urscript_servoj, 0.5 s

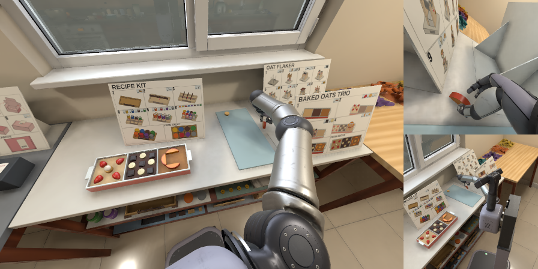R joints 100 57 49 44 -101 -80 126, 470 -608 34, 16 -14 -98, -67 -74 0, 17, tips 13 19 104, 13 60 105, 5 37 62, -9 33 55. Torso joints 658. Base. Head -26 49. Camera 121 -36 568, 59 -28 -76, -43 -90 0
servoj([1.7404, 0.9975, 0.8602, 0.7623, -1.7583, -1.4031, 2.1994])
rq_move(200)
set_thumb([0.013, 0.019, 0.104])
set_index([0.013, 0.060, 0.105])
set_middle([0.005, 0.037, 0.062])
set_ring([-0.009, 0.033, 0.055])
set_torso([0.658])
set_base([0.000, 0.000, 0.0000])
set_head([-0.4457, 0.8570])

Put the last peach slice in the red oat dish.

servoj([1.7016, 0.9882, 0.8555, 0.7468, -1.7400, -1.3718, 2.2165])
rq_move(216)
set_thumb([0.013, 0.021, 0.104])
set_index([0.013, 0.058, 0.105])
set_ring([-0.009, 0.034, 0.056])
set_base([0.000, 0.000, -0.0001])
